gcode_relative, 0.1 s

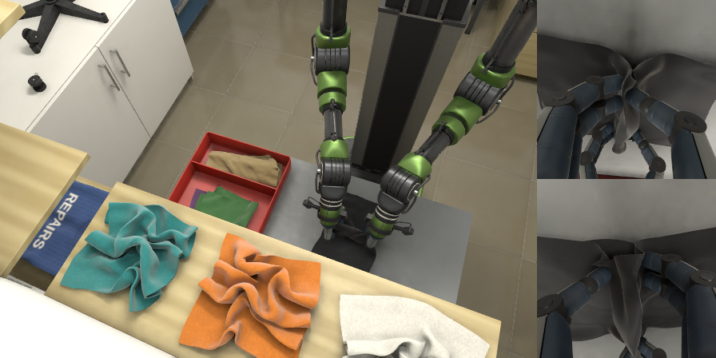R 506 -55 19, -5 15 -99, -100 0 5, 30, tips 0 -24 145, 12 23 147, -12 24 147. L 505 53 50, -4 -10 -99, 100 -1 -4, 0, tips 0 7 143, 12 -11 145, -12 -9 145. Base. Camera 975 12 1183, -42 -24 -88, -37 92 -8

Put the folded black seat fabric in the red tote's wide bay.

T1 G91 G1 X0.0 Y0.0 Z0.0 A0.0 B0.0 C0.0 S31.2
